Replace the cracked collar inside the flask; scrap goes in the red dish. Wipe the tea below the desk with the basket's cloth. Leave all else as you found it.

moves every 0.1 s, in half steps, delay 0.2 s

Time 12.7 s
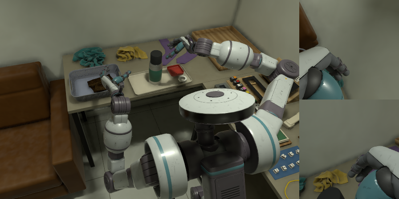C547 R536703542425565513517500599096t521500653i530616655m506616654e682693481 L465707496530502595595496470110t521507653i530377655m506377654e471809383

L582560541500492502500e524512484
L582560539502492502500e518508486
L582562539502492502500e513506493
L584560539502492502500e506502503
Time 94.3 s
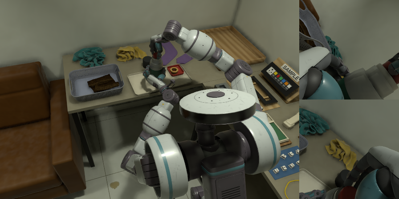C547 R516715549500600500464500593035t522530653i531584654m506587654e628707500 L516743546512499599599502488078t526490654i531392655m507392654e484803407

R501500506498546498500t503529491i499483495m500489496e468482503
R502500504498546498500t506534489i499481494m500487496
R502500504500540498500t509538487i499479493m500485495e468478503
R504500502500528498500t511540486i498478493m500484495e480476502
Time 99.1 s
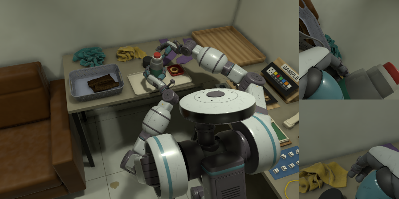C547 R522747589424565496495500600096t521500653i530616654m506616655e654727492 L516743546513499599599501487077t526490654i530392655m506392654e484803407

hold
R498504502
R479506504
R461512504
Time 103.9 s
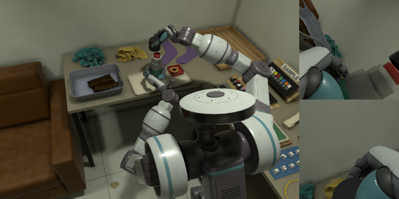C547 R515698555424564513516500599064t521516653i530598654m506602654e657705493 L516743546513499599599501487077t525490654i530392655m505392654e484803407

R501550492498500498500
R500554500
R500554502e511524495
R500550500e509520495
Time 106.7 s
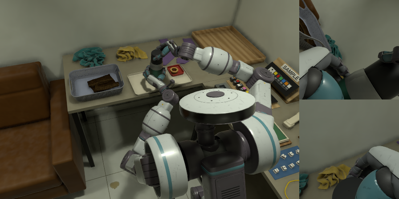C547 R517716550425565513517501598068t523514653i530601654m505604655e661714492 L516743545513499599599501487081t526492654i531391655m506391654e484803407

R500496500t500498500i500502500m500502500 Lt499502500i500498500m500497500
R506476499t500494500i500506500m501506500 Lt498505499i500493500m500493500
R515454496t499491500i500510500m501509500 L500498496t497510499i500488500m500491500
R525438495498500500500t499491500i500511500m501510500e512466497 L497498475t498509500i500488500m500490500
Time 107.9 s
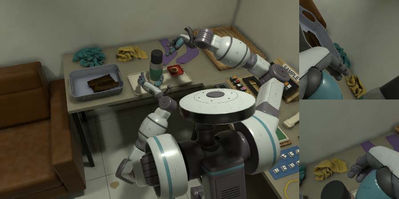C547 R540701538427568495513521597092t521502653i530614655m506615655e680704482 L505742525508510599600500492107t521505653i530378655m506378654e475806395

R592522449468492495500 L388488490470486499500e457470522
R592520449470492495500 L390488492470486499500e457468526
R586522451472492495500 L390488494470484499500e457464530
R569518459476492495500 L390488496470484499500e457460530
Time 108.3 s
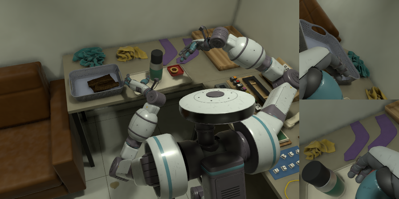C547 R562706525430567475509543590091t521502653i530614655m506614655e695704471 L478741522498533594600498502105t521505653i530380654m506379654e465801398

R549514471482494496500 L390490496470486499500e457458528
R526508487490496497500 L388492496470486499500e457456528
R510504497 L388494496470486499500e455456525
L392502496470486499500e456456519
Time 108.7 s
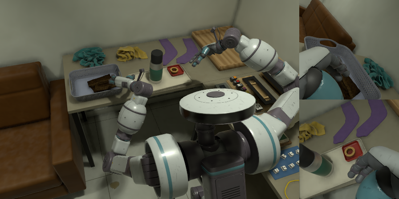C547 R572708518432564465507554584091t521502653i530614655m506614655e702704464 L458740521491550586599498512105t521505653i530380654m506379654e456792404

L400512497472486499500e461462512
L426524498478488500500e473476505
L454530499484492500500
L480522500490496499500
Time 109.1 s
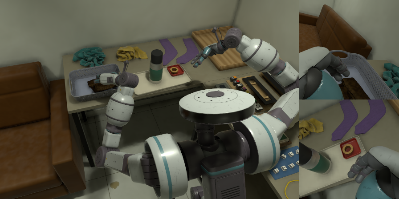C547 R573709518433564464507554584091t521502653i530614655m506614655e702704464 L435741520484567573598500521105t521505653i530380654m506379654e448785406

R500500500
hold
hold
hold
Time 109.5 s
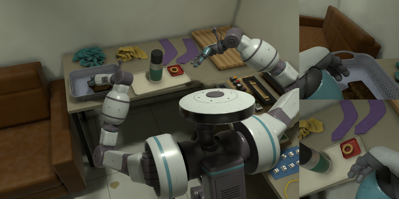C547 R573709518433564464507554584091t521502653i530614655m506614655e702704464 L431745520483571568597501524105t521505653i530380654m506379654e447785406

Li499498500m500508499
Lt500503500i496495500m500533491
Lt500507500i494493499m501557466
Lt500508499i493494498m502552446
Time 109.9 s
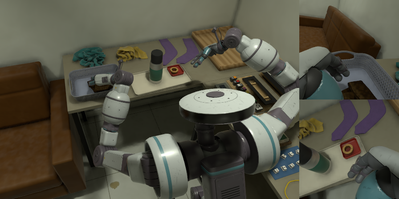C547 R573709518433564464507554584091t521502653i530614655m506614655e702704464 L431745520483571568597501524103t521505653i529378654m506386654e447785406

Li496496499
hold
Lm501502492
Lm501500494
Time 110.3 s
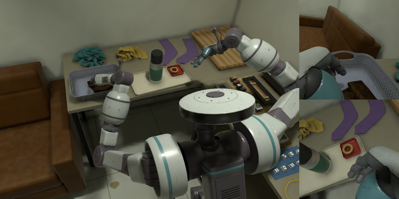C547 R573709518433564464507554584091t521502653i530614655m506614655e702704464 L431745520483571568597501524086t521514652i522370653m508445600e447785406

hold
L500502502t500494502i500502501
L494512515t500490502i499505502
L487524529t500488501i499508502
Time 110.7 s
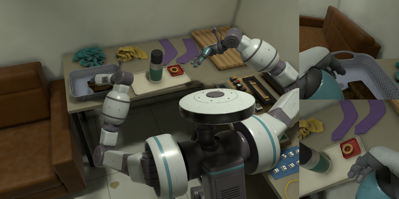C547 R573709517433564464507554584091t521502653i530614655m506614655e702704464 L431745520483571568597501524084t521512652i522370653m509445593e447785406

L484534538t500489500i500510501
L481538542t500493499i500510500e506502503
L483542542502498500500t500498500i500504500e506502503
L484544538t500499500i500503500
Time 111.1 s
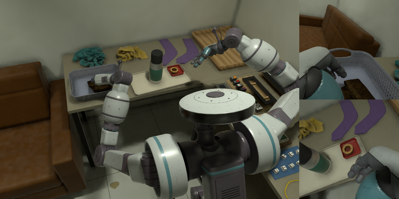C547 R573709518433565464507554584091t521502653i530614655m506614655e702704464 L429751526483571568597501524065t521499654i521382655m509445593e449785408

L489546531t500496500i500503500
L491542523t500488500i500510501m500500498
L496534516t500500499i500501500m499500500
L497526510t500504500m500500501
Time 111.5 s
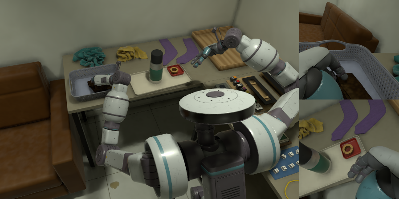C547 R573709518433565464507554584091t521502653i530614655m506614655e702704464 L425761534482571568597501524055t521493653i521389655m509445592e451786408

L497522508m500500501
L497522508e499504494
L500516504
hold
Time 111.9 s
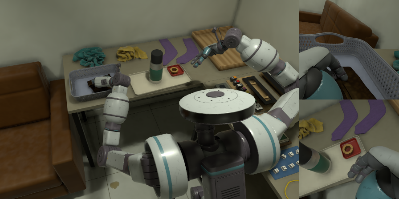C547 R573709517433564464507554584091t521502653i530614655m506614655e702704464 L425765536482571569597501525059t521496653i522388655m509445593e452788407

Lt500498500i499501500
Lt499495500i499505500
hold
Lt499495500i499505500
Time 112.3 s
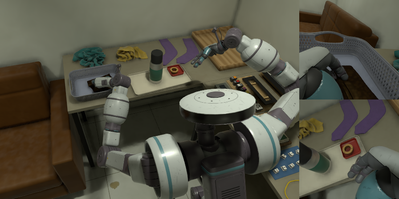C547 R573709517433564464507554584091t521502653i530614655m506614655e702704464 L425766536481570569597501525058t522495653i523388655m509445593e452788407

Lt499496500i499505500
Lt499496500i499505500
Lt499496500i499506500
Lt499496500
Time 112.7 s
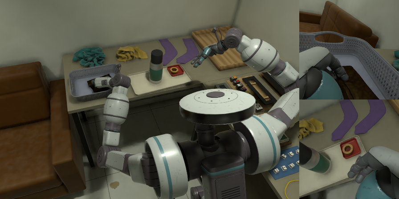C547 R573709517433564464507554584091t521502653i530614655m506614655e702704464 L425766536481570569597501525052t523491653i523391655m509445593e452788407

Lt499496500i499506500
Lt499496500
Lt498496500i498506500
Lt498496500
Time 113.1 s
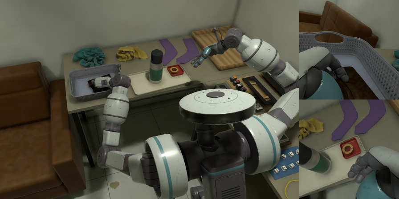C547 R573709517433564464507554584091t521502653i530614655m506614655e702704464 L425766536481570569597501525047t523487653i523394655m509445593e452788407

Li499505500
L500510502t499497500i499505500
Lt499496500i499505500
Li499505500
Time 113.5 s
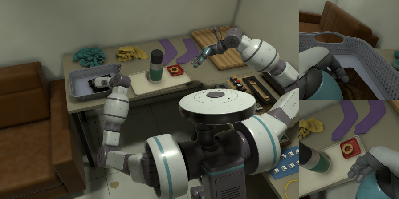C547 R573709517433564464507554584091t521502653i530614655m506614655e702704464 L425766536481570569597501525043t522484654i522397655m509445593e452788407

Lt499497500i499505500
Lt499496500
Li499505500
Lt499497500
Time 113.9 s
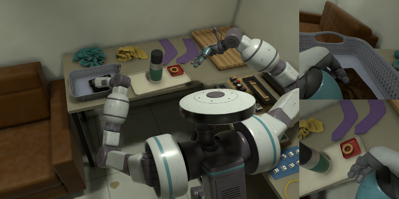C547 R573709517433564464507554584091t521502653i530614655m506614655e702704464 L425766536481570569597502525039t522481654i523399655m509445593e452788407

Lt499496500
Li499504500
Lt499496500i499505500
Lt499496500
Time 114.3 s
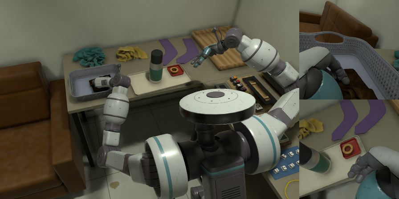C547 R573709517433564464507554584091t521502653i530614655m506614655e702704464 L425766536481570569597502525034t522478654i523401655m509445593e452788407

Lt499496500
Lt499495500i499505500
Lt499495499
Lt499495499
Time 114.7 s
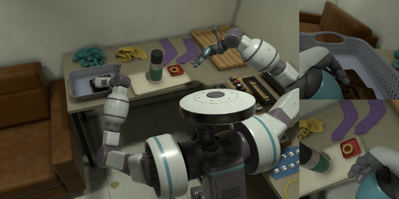C547 R573709517433564464507554584091t521502653i530614655m506614655e702704464 L425766536481570569597502525029t522474654i523403655m509445593e452788407

Lt499496500i499506500
Lt499497500i499507500
Lt499497500
Lt499496500i500508500
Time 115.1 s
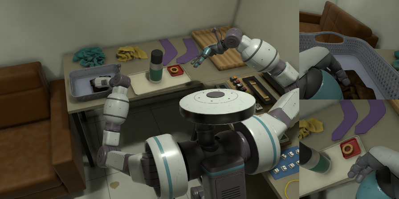C547 R573709517433564464507554584091t521502653i530614655m506614655e702704464 L425766536481570569597502525023t522469654i523406655m509445593e452788407

Lt499496500i500508500
Lt499496500i499502499
Lt499495500i499500499
Lt499495499
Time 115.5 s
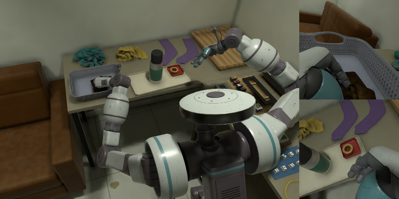C547 R573709517433564464507554584091t521502653i530614655m506614655e702704464 L425766536481570569597502525016t522466654i523413656m509445593e452788407

Lt499494500
hold
Lt499495500
Lt499494499
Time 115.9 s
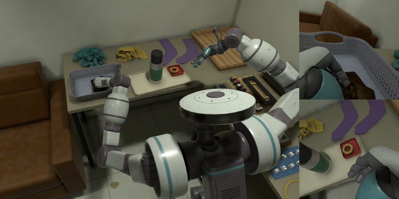C547 R573709517433564464507554584091t521502653i530614655m506614655e702704464 L425766536482570569597501525012t522461654i523412655m509445593e452788407

Lt499494499
Lt499494499
hold
Lt499495500
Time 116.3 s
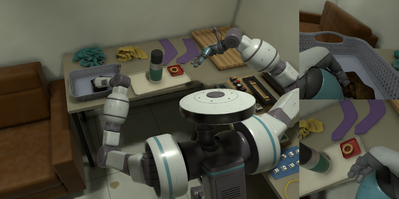C547 R573709517433564464507554584091t521502653i530614655m506614655e702704464 L425766536482570569597501525007t522456654i523411655m509445593e452788407

hold
Lt499495500
L500510502t499493499
Lt499493499
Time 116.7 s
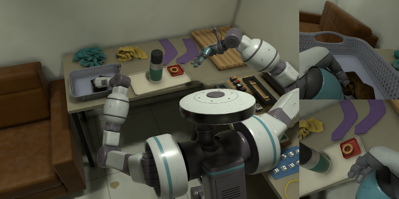C547 R573709517433564464507554584091t521502653i530614655m506614655e702704464 L425766536482570569597501525005t523454654i523411655m509445593e452788407

Lt501481493i502518496m500500498
Lt503465483i505535489m500501496
Lt505454473i508547480
Lt505457475m500500496
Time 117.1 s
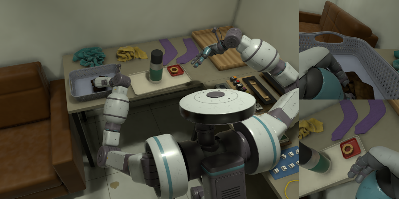C547 R573709517433564464507554584091t521502653i530614655m506614655e702704464 L425766536482570569597501525000t523448653i523415654m509445592e452788407

Lm500500496
Lm500500496
L500506500t505457475m500500496
L502492500500500498500m500500496
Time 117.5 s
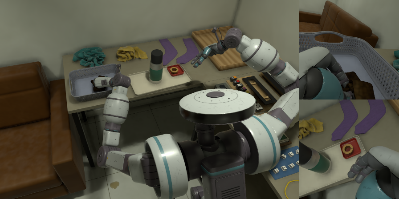C547 R573709517433564464507554584091t521502653i530614655m506614655e702704464 L425766536482570569597501525000t523446653i524417654m509445587e452788407

L502474500502500498500m500500496
L500450500504500500500m500500496
L500428496506500501500m500500497e488476519
L503410494506500501500m500499498e483470524
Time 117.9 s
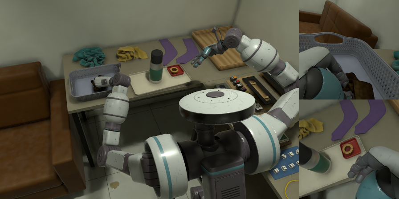C547 R573709518433564464507554584091t521502653i530614655m506614655e702704464 L425761536482569570597501524000t523446653i523417654m509445581e452786409

L503402492508500501500e485468529
L503400490508500501500e489466529
L505398488508500503500e489464529
L506398485508500503500e489464529
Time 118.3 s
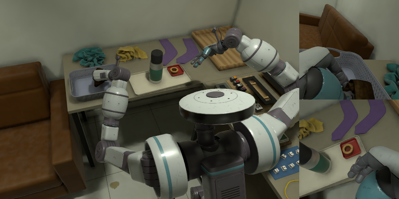C547 R573709518433564464507554584091t521502653i530614655m506614655e702704464 L425741535481565574597500524000t523446653i523417654m509444579e449780414

L506402483506500503500e489466529
L506416483506500501500e491468525
L506434485506500501500e494474519
L503462492
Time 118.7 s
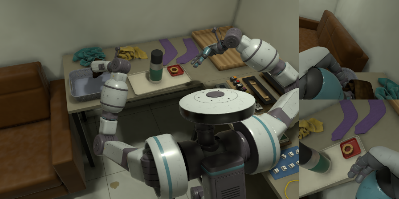C547 R573709517433564464507554584091t521502653i530614655m506614655e702704464 L426722532480562576597501525000t523446653i523417654m509444579e446772420

hold
hold
L500502500
hold
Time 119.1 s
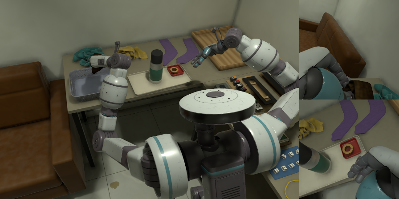C547 R573709517433564464507554584091t521502653i530614655m506614655e702704464 L427715530480560578597500524000t523446653i523417654m509444579e446770422

hold
L500496500
L500478500
L500456500
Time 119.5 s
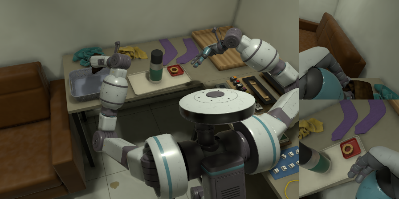C547 R573709517433564464507554584091t521502653i530614655m506614655e702704464 L427715530480560578597500524000t523446653i523417654m509444579e446770422

L500432500e493456531
L500416500e490442539
L500404500e491434543
L502402500e495432544
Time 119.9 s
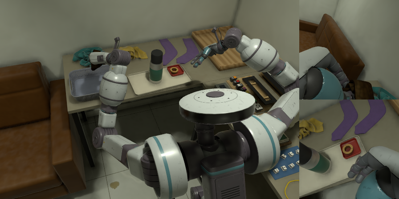C547 R573709518433564464507554584091t521502653i530614655m506614655e702704464 L427702530480560578597500525000t523446653i523417654m509444579e445762428

L502404500e498430540
L500410500e500434536
L500428500e499446526
L500450500
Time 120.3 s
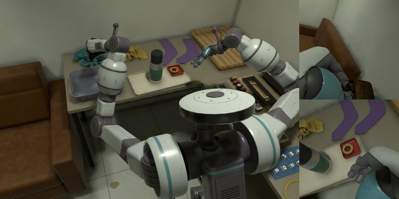C547 R573709518433564464507554584091t521502653i530614655m506614655e702704464 L427684530480560577597500524000t523446653i523417654m509444579e444747437

L500474500
hold
hold
hold
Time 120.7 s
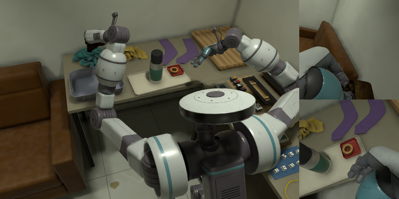C547 R573709517433564464507554584091t521502653i530614655m506614655e702704464 L427675530480560577597500524000t523446653i523417654m509444579e445742439

hold
hold
B496500500
B484500500
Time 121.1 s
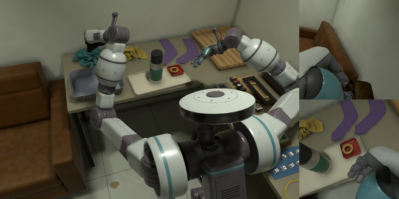C547 R573709518433564464507554584091t521502653i530614655m506614655e702704464 L427675530480560578597500524000t523446653i523417654m509444579e445742439

B468499500
B455498501
B452498501
B459499500
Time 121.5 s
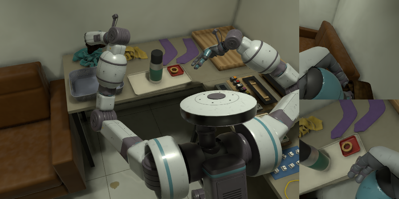C547 R575710511433564463507555583091t521502653i530614655m506614655e705704454 L429677524480560577597500525000t523446653i523417654m509444579e448742429

B474500500
hold
hold
hold
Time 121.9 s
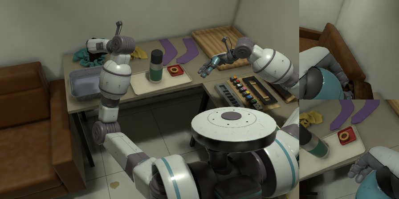C547 R581708494433565464507554584091t521502653i530614655m506614655e709704442 L435674506480559578597500525000t523446653i523417654m509444579e452742416

hold
hold
hold
hold
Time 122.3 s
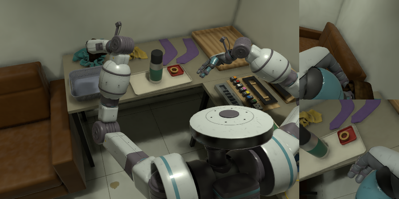C547 R580709496433564463507554584091t521502653i530614655m506614655e709704443 L434676509480560578597500525000t523446653i523417654m509444579e451742417

hold
hold
hold
L509500475504500500500e503516494
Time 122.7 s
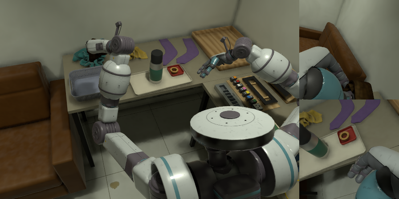C547 R580709496433564464507554584091t521502653i530614655m506614655e709704443 L434676508480560577597500525000t523446653i523417654m509444579e452742417

L517502450506502501500e532546503
L528506423510504503500e571578512
L534514405512504503500e587590511
L533526395514502503500e575590494
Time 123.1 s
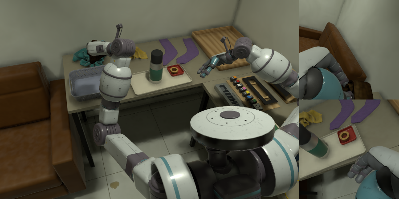C547 R580709496433565464507554584091t521502653i530614655m506614655e709704443 L436676501481557580597500523000t523446653i523417654m509444579e458751418

L529536397514502503500e555586476
L526548404514504503500e533584457
L523560414512504501500e520586442
L520576424512504501500e520596426
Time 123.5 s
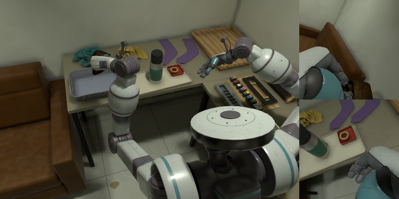C547 R580709496433564464507554584091t521502653i530614655m506614655e709704443 L443681480482548586598500521000t523446653i523417654m509444579e470770413

L516586429512504503500e528606406
L512596441512504503500e536614389
L507600452514504501500e542610374
L504608466512504501500e547606358
